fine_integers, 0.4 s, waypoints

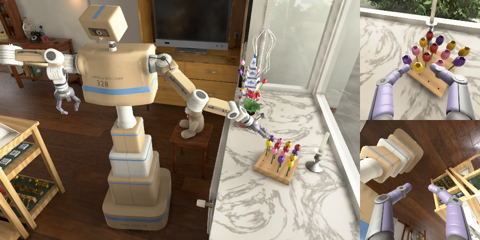R 244 -206 434, -15 -5 -99, 62 -78 -5, 36, tips 0 -27 146, 0 26 147. L 129 884 219, -8 76 -65, 99 12 1, 42, tips 0 30 146, 0 -29 147. Base. Camera 1298 476 1110, -82 -7 -56, -7 100 -2
24449,-20571,43434,29551,10337,-2450,3599,0,-2654,14639,0,2606,14662,12870,88386,21894,-15887,-17903,-7461,4229,0,2975,14562,0,-2913,14680,0,0,0

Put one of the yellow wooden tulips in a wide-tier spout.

24490,-20627,43409,29540,10331,-2463,3580,0,-2704,14634,0,2596,14666,11927,90322,16881,-15883,-17841,-7503,4282,0,3026,14556,0,-3010,14681,1,7,0
